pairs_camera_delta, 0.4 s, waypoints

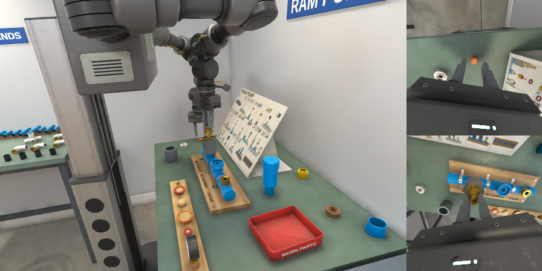R 21 -44 874, 7 92 38, 57 28 -77, 19. L -15 -9 1196, 6 92 38, 99 -2 -11, 35. Base. Camera 491, -6 -92 -38

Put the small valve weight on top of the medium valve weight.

R: position x=+0 y=+1 z=+1 rotation rx=+0.1 ry=-0.2 rz=+0.4 grip=+14 | L: position x=+0 y=+8 z=+2 rotation rx=+0.0 ry=-0.5 rz=-0.2 | base forward=+0 left=+0 turn_left=+0.0
